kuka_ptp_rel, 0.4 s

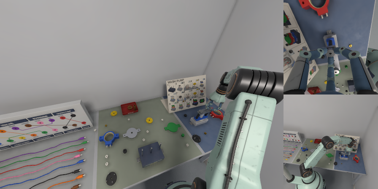R joints 53 38 75 6 63 168, 352 -474 157, -1 0 -100, -73 69 1, 19, tips 0 -19 146, 15 9 146, -14 8 147. Torso joints 289. Base. Camera 52 183 700, 73 -24 -64, -32 -95 0

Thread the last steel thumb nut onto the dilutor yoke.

PTP_REL {A1 0.13, A2 -0.40, A3 -0.08, A4 0.16, A5 0.58, A6 -35.49}
GRIP(27.4)
SET_thumb({thumb_x 0.0, thumb_y -11.9, thumb_z 3.1})
SET_index({index_x 10.7, index_y 8.4, index_z 3.6})
SET_middle({middle_x -11.1, middle_y 10.0, middle_z 5.1})
